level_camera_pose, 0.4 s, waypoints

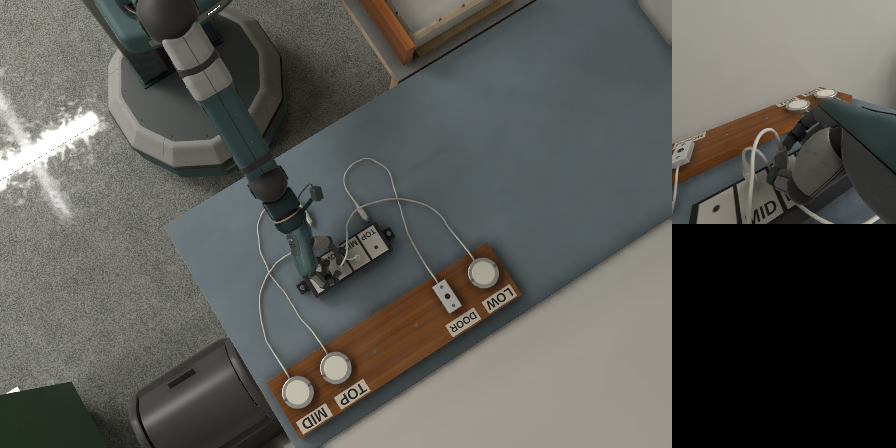R 16 1344 125, 79 57 -24, -24 -8 -97, 1, tips 19 35 106, 18 58 107, 6 45 63. Camera 1394, 0 99 16, 100 0 0
R504836281579557476476492403001t500500500i500500500m500500500

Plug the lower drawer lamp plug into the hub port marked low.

R504836281579557476477491403000t500513493i502488494
